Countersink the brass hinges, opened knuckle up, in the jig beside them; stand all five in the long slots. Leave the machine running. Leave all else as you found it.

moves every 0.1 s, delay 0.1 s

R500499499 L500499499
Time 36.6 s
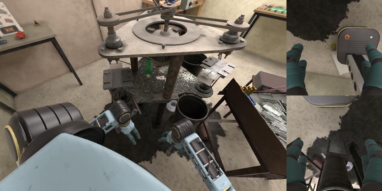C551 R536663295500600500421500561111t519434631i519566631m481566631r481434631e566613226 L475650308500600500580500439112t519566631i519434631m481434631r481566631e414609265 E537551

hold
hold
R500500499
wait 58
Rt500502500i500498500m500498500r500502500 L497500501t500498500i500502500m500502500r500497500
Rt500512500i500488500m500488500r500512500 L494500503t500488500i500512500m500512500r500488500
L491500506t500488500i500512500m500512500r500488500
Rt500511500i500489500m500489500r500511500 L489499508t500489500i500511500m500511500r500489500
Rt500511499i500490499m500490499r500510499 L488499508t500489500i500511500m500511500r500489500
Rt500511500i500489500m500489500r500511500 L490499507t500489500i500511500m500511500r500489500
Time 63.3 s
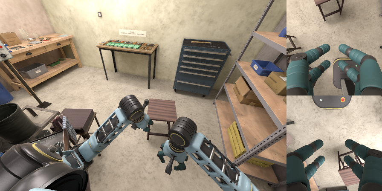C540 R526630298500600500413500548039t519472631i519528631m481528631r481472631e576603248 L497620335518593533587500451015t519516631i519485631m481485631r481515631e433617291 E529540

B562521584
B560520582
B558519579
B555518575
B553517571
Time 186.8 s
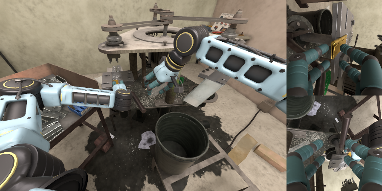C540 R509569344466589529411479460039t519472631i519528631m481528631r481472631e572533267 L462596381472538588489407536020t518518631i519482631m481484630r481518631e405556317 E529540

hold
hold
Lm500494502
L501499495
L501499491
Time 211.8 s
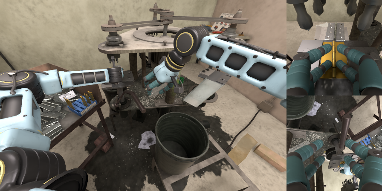C540 R509569344466589529411479460039t519472631i519528631m481528631r481472631e572531266 L454589414480544588598500522008t518512631i519488631m481488631r481512631e406550318 E529540

hold
L500499499t500496500i500505500m500504500r500495500
hold
Lt500496500i500505500r500495500
Lt500496500i500505500m500504500
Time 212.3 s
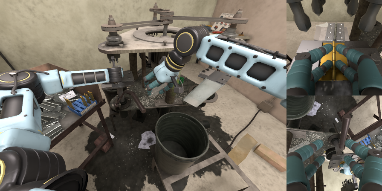C540 R509569344466589529411479460039t519472631i519528631m481528631r481472631e572531266 L453589415480544588598500522002t518509631i519491631m481490631r481509631e407550318 E529540

Lt500496501m500499501r500500499
Lt500499499i500503498m500503499r500496498
Lt500499498i500505497m500505497r500494497
Lm500505498r500494498
Lt500497499i500506498m500506498r500493498
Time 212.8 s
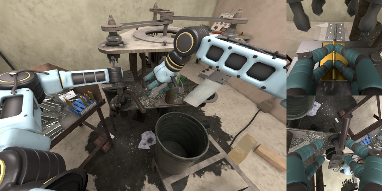C540 R509569344466589529411479460039t519472631i519528631m481528631r481472631e572531266 L453589415480544588598500522000t518507630i519494631m481491631r481507631e407550318 E529540

hold
hold
L501500497
L501501495
L502501492
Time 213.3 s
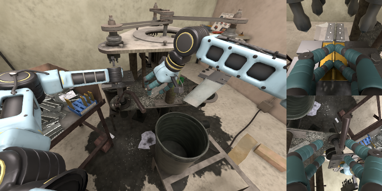C540 R509569344466589529411479460039t519472631i519528631m481528631r481472631e572531266 L454589415480544588598500522000t518507631i519495631m481491631r481507631e406550318 E529540

L502500489
L504500483
L505500476
L507500467i500505498
L509500460
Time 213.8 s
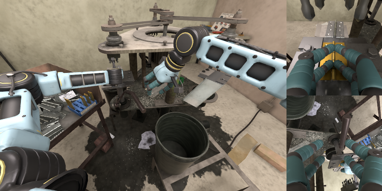C540 R509569344466589529411479460039t519472631i519528631m481528631r481472631e572531266 L455589409480543588598500522000t518507631i519495631m481491631r481507631e404551316 E529540

L510500456
L510500454
L510500456t500498499i500504498
L509500460
L507499468
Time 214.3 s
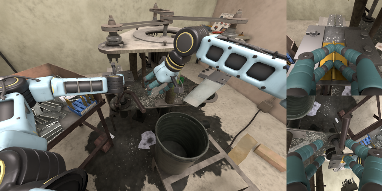C540 R509569344466589529411479460039t519472631i519528631m481528631r481472631e572531266 L458589394480543588598500522000t518507631i519495631m481491631r481506631e401552313 E529540

L505498476
L504495483
L503491486500500500500m500505498
L503490484501500500500t500501500i500500499m500502499r500498499
L503491479502500501500t500506500i500494500m500495500r500507500
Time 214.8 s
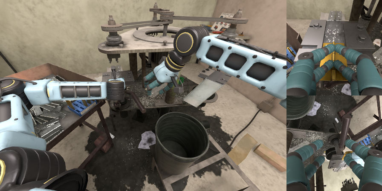C540 R509569344466589529411479460039t519472631i519528631m481528631r481472631e572531266 L460588384480544588598500522000t518507631i519494631m481493630r481504630e399553312 E529540

L504493478503500501500t500509500i500490500m500491500r500512500
L504495480i500490500
L503497486i500494500
L501498492501500500500t500501500
hold
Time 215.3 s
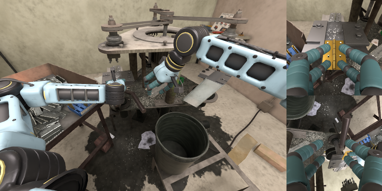C540 R509569344466589529411479460039t519472631i519528631m481528631r481472631e572531266 L461586377480541589598500522015t518516631i519485631m481485630r481515630e398553311 E529540

Lt500499500
hold
hold
hold
L499499496503495492500
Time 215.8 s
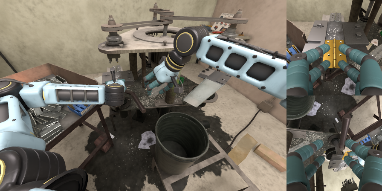C540 R509569344466589529411479460039t519472631i519528631m481528631r481472631e572531266 L461586377480541589598500522015t518516631i519484631m481484630r481516630e398553311 E529540

L497498492507490483500
L495498488511483472500
L494498486515478464500e505498503
L495500487517474458500
L498503488519471454500
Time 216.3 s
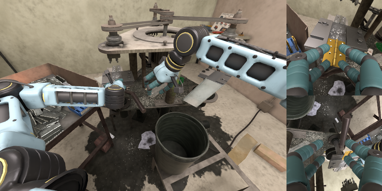C540 R509569344466589529411479460039t519472631i519528631m481528631r481472631e572531266 L460586374477538590590474534015t518516631i519484631m481484630r481516630e398553311 E529540

L503507491519470452500
L506510493519470452500
L508511495519471453500
L508511495518472454500
L507511497517474457500
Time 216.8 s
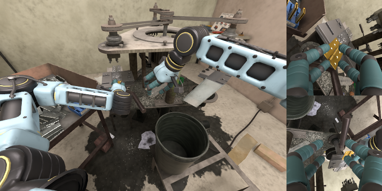C540 R509569344466589529411479460039t519472631i519528631m481528631r481472631e572531266 L460588371465534587538420547015t518516631i519484631m481484630r481516630e405553317 E529540

L506512498515477462500e517503511
L504514502511483473500e515499510
L502515506
L499512510
L497508512
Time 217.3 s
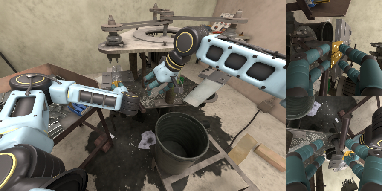C540 R509569344466589529411479460039t519472631i519528631m481528631r481472631e572531266 L462594371457537582485407534015t518516631i519484631m481484630r481516630e412554322 E529540

L497504513500500499500
L497501513t500496500i500505500m500503500r500497500
L498500510
L498499507t500496500m500503500r500497500
Lt500496500i500505500m500503500r500497500
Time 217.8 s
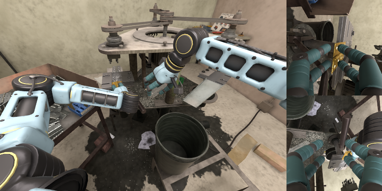C540 R509570344466589529411479460039t519472631i519528631m481528631r481472631e572531266 L461597376457538582482407533010t518513631i519487631m481486630r481514630e412555322 E529540

Lt500496500i500505500m500503500r500497500
Lt500496500i500505500m500503500r500497500
Lt500496500i500502500m500503501r500497501
L501499499t500501500i500499500m500503501r500497501
Lm500504501r500496501
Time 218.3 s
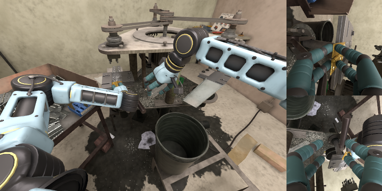C540 R509570344466589529411479460039t519472631i519528631m481528631r481472631e572531266 L461597377457538582482407533001t518508631i519491632m481490631r481510631e411555321 E529540

Lm500501500r500495500
Lt500495498i500508497m500507497r500494497
L500499499t500487494i500520490m500518490r500483490
Lt500481490i500529482m500528482r500473482
Lt500481490i500530481m500529481r500472481
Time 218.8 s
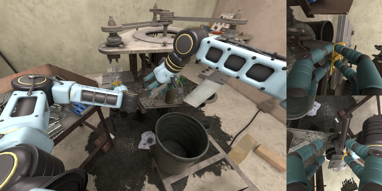C540 R509570344466589529411479460039t519472631i519528631m481528631r481472631e572531266 L461597377457538582482407533000t518507630i519493631m481492631r481507631e411555322 E529540

L500497498m500529481
L501494497
L501486494r500474483
L501477491499501500500
L499466486497502501500
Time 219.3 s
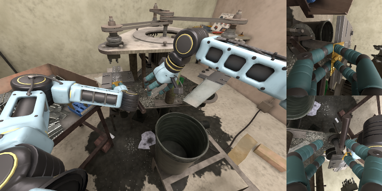C540 R509570344466589529411479460039t519472631i519528631m481528631r481472631e572531266 L461596377457538582482407533000t518505629i519493631m481493631r481506630e411555321 E529540

L496458481495503501500
L486455479490506503500
L473455478484510504500
L457459480476514506500t500481489i500527481m500526482
L444463482469518507500
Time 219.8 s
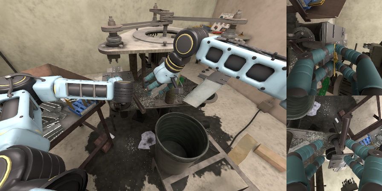C540 R509570344466589529411479460039t519472631i519528631m481528631r481472631e572531266 L456579370462547580488412546000t518506630i519495630m481494630r481506630e399552312 E529540

L436472487466521507500e455520441
L431481494466522507500e467524448
L429493503468521507500e478523461
L428502511470520507500i500527482m500526484r500473482e487516474
L426511518471519507500e493511484
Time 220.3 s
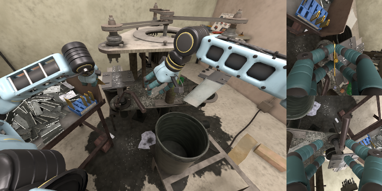C540 R509569344466589529411479460039t519472631i519528631m481528631r481472631e572531266 L433571367474574563510438578000t518506630i519495630m481495630r481506630e387557295 E529540

L424515521471519507500
L423519524471518507500
L425521525472518507500
L432525528475516506500
L441530530479514506500
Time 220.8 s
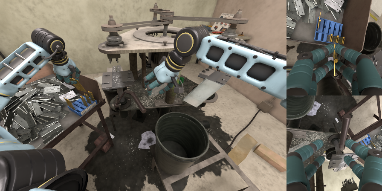C540 R509569344466589529411479460039t519472631i519528631m481528631r481472631e573531266 L401578376481593531539478590000t518506630i519495630m481494630r481506630e387557294 E529540

L452535529484511505500
L462539527488508505500
L474541519492505504500
L485542512496503504500
L493542505
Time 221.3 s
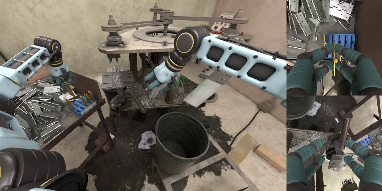C540 R509569344466589529411479460039t519472631i519528631m481528631r481472631e573531266 L384593386480597514551498586000t518506630i519495630m481494630r481506630e392554303 E529540

L498541501500501502500
L500536499
L500527499
L500517499
hold
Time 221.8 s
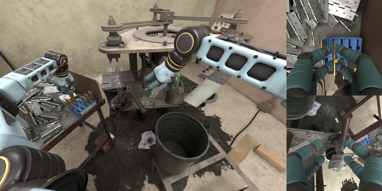C540 R509569344466589529411479460039t519472631i519528631m481528631r481472631e573531266 L383608388478597513552500586000t518506630i519495630m481494630r481506630e392555303 E529540

L501502498
hold
hold
Lt500480488m500525485r500473483
hold
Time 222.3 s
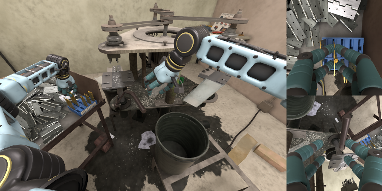C540 R509569344466589529411479460039t519472631i519528631m481528631r481472631e573531266 L383610388478597513552500586000t518506630i519495630m481494630r481506630e392555303 E529540

hold
hold
hold
L499500499
L499502499
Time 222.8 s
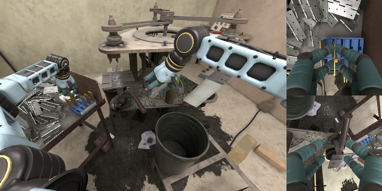C540 R509569344466589529411479460039t519472631i519528631m481528631r481472631e573531266 L383610388478597513552500586000t518506630i519495630m481494630r481506630e392555303 E529540

L499504499
L499505499
L499505498
L500505498
L500505498
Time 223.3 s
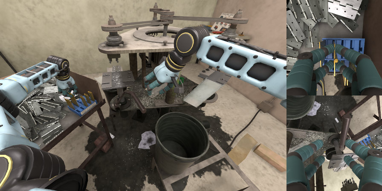C540 R509569344466589529411479460039t519472631i519528631m481528631r481472631e573531266 L382612388478597513552500586000t518506630i519495630m481494630r481506630e392556303 E529540

L501505499
L501505499
L501505499
L501506498
L500506498
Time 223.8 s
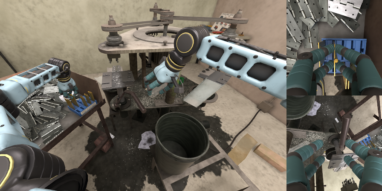C540 R509569344466589529411479460039t519472631i519528631m481528631r481472631e573531266 L382614388478597513552500586000t518506630i519495630m481494630r481506630e392556303 E529540

L501506498
L500505499
L501505499
L500505499
L501505498
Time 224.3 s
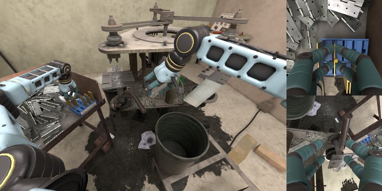C540 R509569344466589529411479460039t519472631i519528631m481528631r481472631e573531266 L382617388478597513552500586000t518506630i519495630m481494630r481506630e392556304 E529540

L500505498
L501503498
L500498499
hold
Lt500480487m500524486
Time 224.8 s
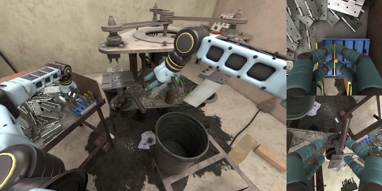C540 R509569344466589529411479460039t519472631i519528631m481528631r481472631e572531266 L382618388478597514552500586000t518506630i519495630m481494630r481506630e392556304 E529540

hold
hold
hold
Lt500481489i500525484m500522487r500475485
Lt500491496i500512494m500510495r500488494
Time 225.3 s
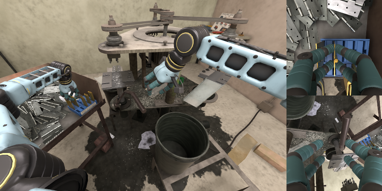C540 R509569344466589529411479460039t519472631i519528631m481528631r481472631e573531266 L382618388478597513552500586000t518506630i519495630m481494630r481506630e392556304 E529540

Lt500501500i500499500m500499500r500501500
Lt500503500i500498500m500497500r500503500
Lt500503500i500497500m500497500r500503500
hold
hold
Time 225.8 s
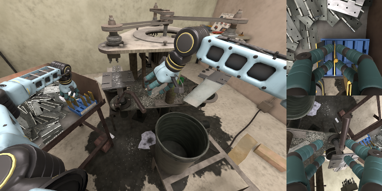C540 R509569344466589529411479460039t519472631i519528631m481528631r481472631e573531266 L382618388478597513552500586002t518510630i519492630m481491630r481510631e392556304 E529540

Li500498500m500499500r500501500
Li500499500
hold
hold
L501494498i500499500m500499500r500501500
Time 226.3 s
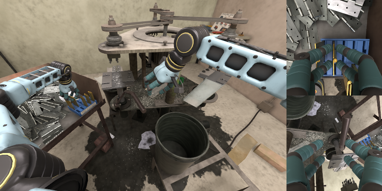C540 R509569344466589529411479460039t519472631i519528631m481528631r481472631e573531266 L382618388478597513552500586004t518510630i519490630m481490630r481511631e392556304 E529540

L501489498t500503500i500496500m500496500r500503500
L501481498t500505501i500495501m500495501r500504500
L502475499501499501500r500504500
L508472499503499505500
L516472500506499510500
